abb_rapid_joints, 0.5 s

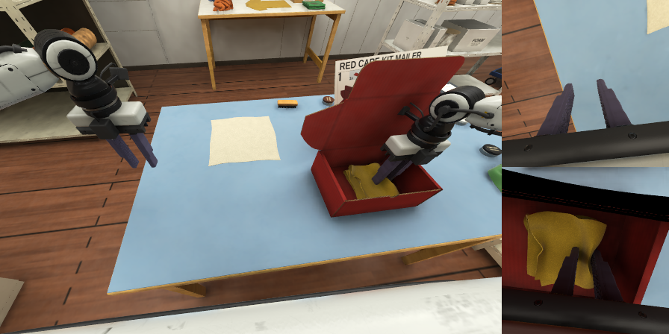R joints 106 74 -122 98 -87 73 -160, 425 -442 22, 0 1 -100, 3 -100 -1, 23. L joints 88 48 -84 96 89 -95 45, 486 248 112, 0 0 -100, -6 -100 0, 40. Torso joints 325. Base. Head -6 52. Camera 145 -7 488, 62 -6 -78, -10 -100 0
T_ROB_R: MoveAbsJ [105.9,73.6,-122.1,97.5,-87.2,72.9,-159.7], vmax, fine, tool0;
T_ROB_R: g_MoveTo 22.5;
T_ROB_L: MoveAbsJ [88.2,48.0,-83.7,96.4,89.3,-94.9,45.2], vmax, fine, tool0;
T_ROB_L: g_MoveTo 39.6;
Set_torso [325.3];
Set_base [0.0,0.0,0.0];
Set_head [-5.6,51.7];

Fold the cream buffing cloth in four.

T_ROB_R: MoveAbsJ [106.3,74.0,-121.7,97.0,-87.0,73.7,-160.8], vmax, fine, tool0;
T_ROB_R: g_MoveTo 27.7;
Set_base [-0.1,0.0,0.0];
